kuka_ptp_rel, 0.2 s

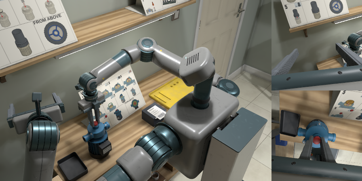R joints 107 -10 -101 82 -72 79 88, 516 200 1030, 0 0 -100, 2 -100 0, 24. L joints 15 76 60 129 -81 89 20, 411 480 1396, 92 -26 -28, -28 -96 -3, 128. Torso joints 717. Base. Camera -305 662 1939, 58 -54 -61, -68 -73 -1

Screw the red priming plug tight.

R: PTP_REL {A1 1.75, A2 -0.42, A3 -2.17, A4 0.01, A5 2.22, A6 -2.04, A7 22.48}
R: GRIP(0.5)
